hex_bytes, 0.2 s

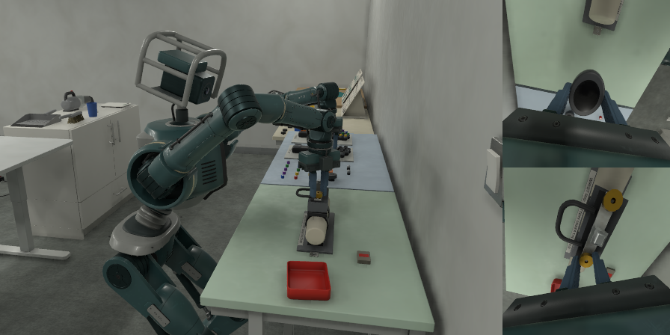R 190 450 1198, 1 100 0, 92 0 38, 24. L 258 415 1512, 1 100 0, -98 1 19, 54. Base. Camera 598, 0 30 95, 100 0 0

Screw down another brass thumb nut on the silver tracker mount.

8058027FE803800807A6D80080080080080080099A800800800
